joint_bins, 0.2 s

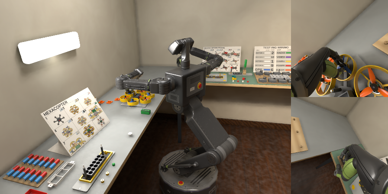R joints 91 86 -64 124 74 -92 54, 399 -394 1009, 1 0 -100, 94 -34 1, 11, tips 17 29 106, 18 65 108, 6 44 74, -10 40 66, -21 39 59. L joints 92 31 -94 100 51 -90 94, 559 131 883, 6 2 -100, -91 -41 -6, 15, tips 16 -32 124, 23 -62 126, 6 -62 125, -10 -41 62, -22 -40 55. Torso joints 318. Base. Camera -920 1186 1590, 71 -59 -39, -66 -74 -8

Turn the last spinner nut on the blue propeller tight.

129 127 129 128 129 126 128 28 128 128 128 128 128 128 128 128 128 128 128 128 128 128 128 130 110 127 110 136 97 167 41 128 128 128 128 128 128 128 128 128 128 129 129 127 128 129 127 128 128 128
